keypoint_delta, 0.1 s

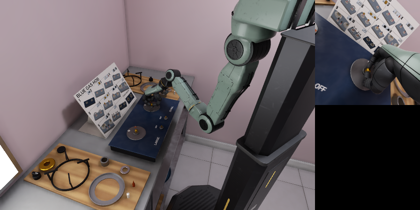R -29 797 1041, 0 100 -1, -95 0 31, 1, tips 22 40 128, 25 68 130, 8 52 86, -14 49 77. Base. Camera 865, 1 61 80, 100 -1 0

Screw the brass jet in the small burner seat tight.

R501497500495500498505500500t501509497i502491496m500500496r500500498 B500500500
